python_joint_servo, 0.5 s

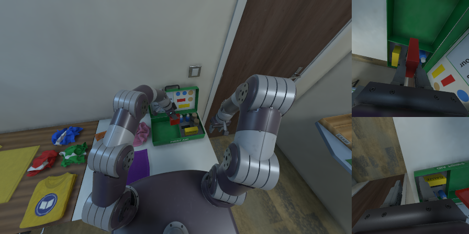R joints 23 6 32 111 4 27 -27, 366 -312 219, 8 0 -100, 0 100 0, 45. L joints -23 43 13 75 30 41 -82, 522 -82 206, 5 -37 -93, 99 13 0, 26. Torso joints 730. Base. Head -9 52. Camera 17 -12 840, 61 -9 -78, -15 -99 0
right.servo_j([0.405, 0.101, 0.560, 1.934, 0.072, 0.469, -0.468])
right.gripper.move(0.045)
left.servo_j([-0.394, 0.757, 0.231, 1.306, 0.521, 0.712, -1.426])
left.gripper.move(0.026)
torso.move(0.730)
base.move(0.000, 0.000, 0.000)
head.move(-0.151, 0.900)

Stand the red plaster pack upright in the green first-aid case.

right.servo_j([0.405, 0.100, 0.561, 1.935, 0.073, 0.469, -0.469])
left.servo_j([-0.521, 1.011, 0.137, 1.026, 0.458, 0.801, -1.318])
left.gripper.move(0.025)
